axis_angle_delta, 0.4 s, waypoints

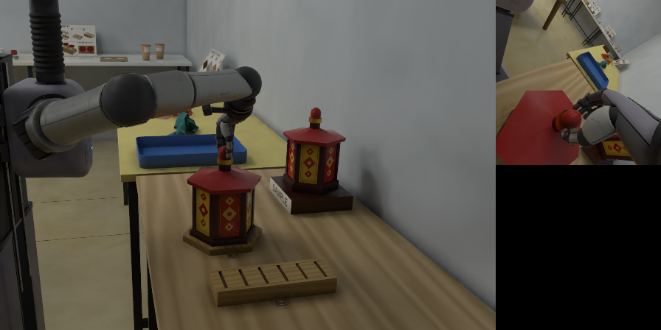R 449 -60 225, 1 -2 -100, -20 98 -2, 38, tips 12 14 104, 18 65 105, 3 65 105, -11 65 102. Base. Camera 343 -1185 564, 13 94 -31, 99 -13 4

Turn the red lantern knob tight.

position: 0.0 0.1 0.0; rotation: 0.02 0.01 1.00 46.3; gripper: 2.9; thumb: 0.0 0.5 0.0; index: 0.0 -0.5 0.0; middle: 0.0 -0.3 0.0; ring: 0.0 -0.4 0.0
